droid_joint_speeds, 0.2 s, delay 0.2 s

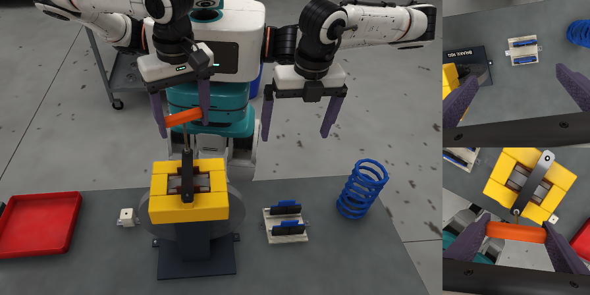R joints 132 6 -100 74 -49 97 34, 417 9 1204, 0 0 -100, 54 -84 0, 83. L joints 135 55 -104 110 122 -103 67, 368 254 1161, 0 0 -100, -20 98 0, 128. Torso joints 383. Base. Camera 883 148 1641, -68 -9 -73, -12 99 0

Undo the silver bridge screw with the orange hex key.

[-0.26, 0.02, 0.38, 0.00, -0.31, 0.21, -1.89, 0.43, 0.00, 0.00, 0.00, 0.00, 0.00, 0.00, 0.00, 0.00, 0.001, 0.000, 0.000, 0.00]
